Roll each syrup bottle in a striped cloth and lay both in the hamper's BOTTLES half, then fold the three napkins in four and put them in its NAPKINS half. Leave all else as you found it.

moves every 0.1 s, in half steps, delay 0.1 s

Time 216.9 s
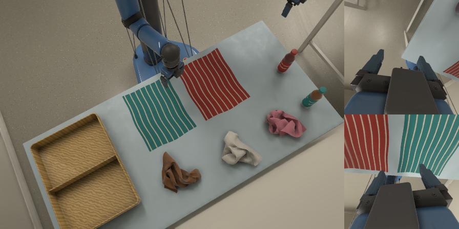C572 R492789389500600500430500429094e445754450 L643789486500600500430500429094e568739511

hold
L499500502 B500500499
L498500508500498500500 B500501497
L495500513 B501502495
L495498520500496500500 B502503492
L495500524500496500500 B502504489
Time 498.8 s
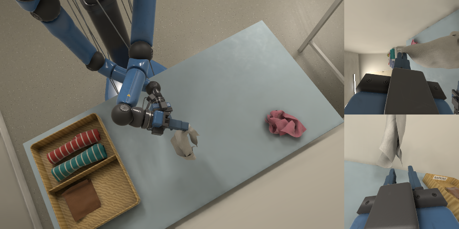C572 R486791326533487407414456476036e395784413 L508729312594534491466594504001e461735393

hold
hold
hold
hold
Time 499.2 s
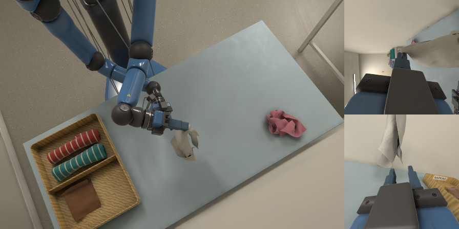C572 R486791326533487407414456476036e395784413 L508729312594534491466594504001e461735393

hold
hold
hold
hold
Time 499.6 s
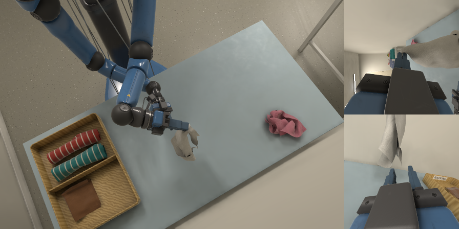C572 R486791326533487407414456476036e395784413 L508729312594534491466594504001e461735393

R504500493502498501497
R505498485506496501500
R507496477508492502500
R509496473509492500500
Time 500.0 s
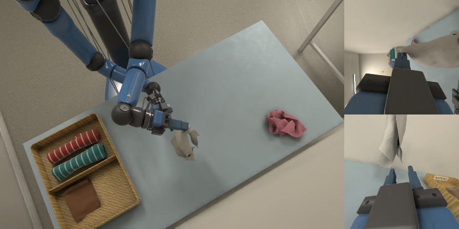C572 R487791325534489407414456473036e395784412 L508729312594534491466594504001e461735393

R510498471509492500500
R510498471508494502496
R510498471504496500500
R511498474
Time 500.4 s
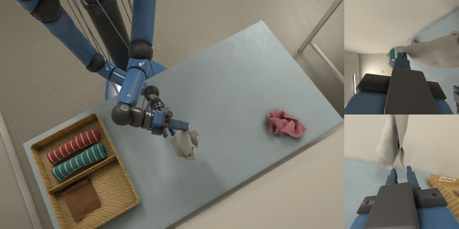C572 R489790318540495408416457466029e396783410 L508729312594534491466594504001e461735393

R510498476
R511498479
R509500482
R506498487
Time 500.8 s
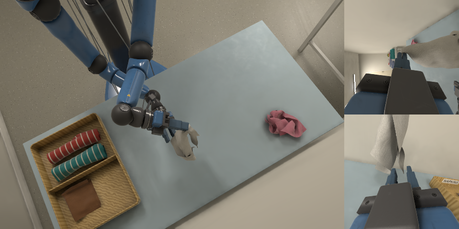C572 R491790313541495409416458465029e399782407 L508729312594534491466594504001e461735393

R501498494
hold
R500500500
R502500501500500500491
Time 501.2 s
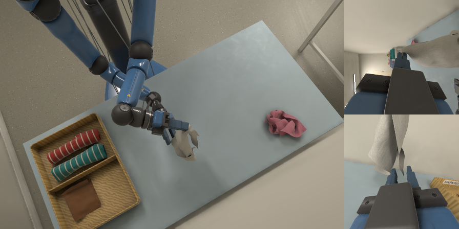C572 R492790311541495409416458465029e401781406 L508729312594534491466594504001e461735393

hold
hold
hold
hold
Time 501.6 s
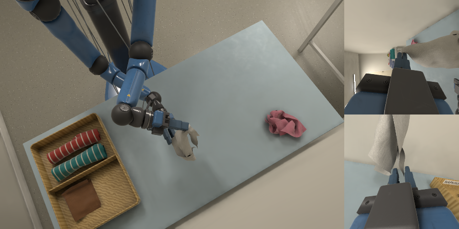C572 R492790311541495409416458465020e401781406 L508729312594534491466594504001e461735393

hold
R500500500500500500490
hold
hold
R499498502500500500490
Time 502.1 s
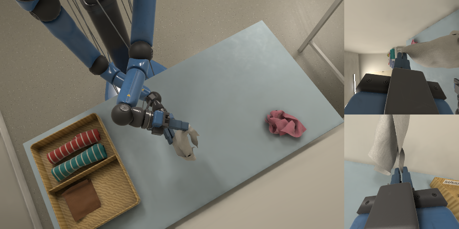C572 R492790311541495409416458465010e401781406 L508729312594534491466594504001e461735393

hold
hold
hold
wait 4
R498496499500498509500 L504502504500504500500
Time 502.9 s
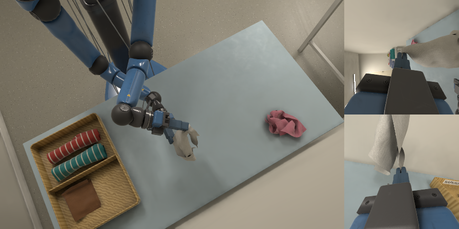C572 R492790311541496409416458465002e401781406 L508729312594534491466594504001e461735393

R496492500499496515500 L509504509500510500500
R495488502497494519500 L511506514499516502500
R494486504497494523500 L513508518499518502500
R492484503498494526500 L518510522500520500500
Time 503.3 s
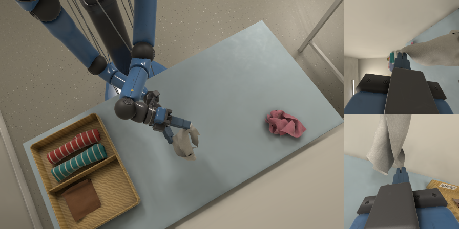C572 R491788311544501410425446462002e398782407 L510730315592535481466594507001e462744398

R490482502497494528500 L520512526502520501500
R489482504496494530500 L520512526502522501500
R489480504498492530500 L520512526499522502500
R489478504498492530500 L521514529499522502500
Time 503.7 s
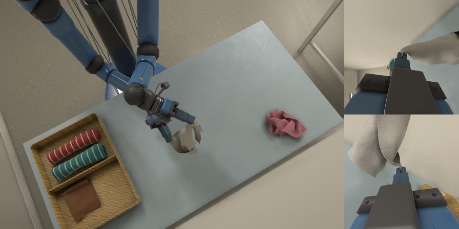C572 R489784312548509413440431460002e395783408 L514733320587536466466593513001e466756407

R489476504496492530500 L521514529502522501500
R487476503496492530500 L520514528502522501500
R489476504496492530500 L519516525499522502500
R491472504498494530500 L519518525501522503500
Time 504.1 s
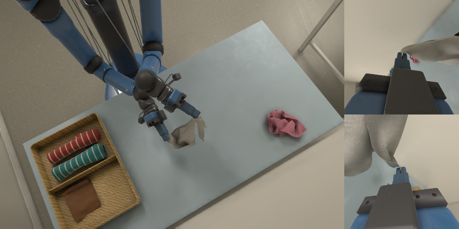C572 R486779312550518415459419459002e393783408 L519736326579537451468593519001e471765416

R491464504498494530500 L520522528504522502500
R489458504496492530500 L520524530502524501500
R488454505496492530500 L522528531502524501500
R487452507498492530500 L522528531503524504500
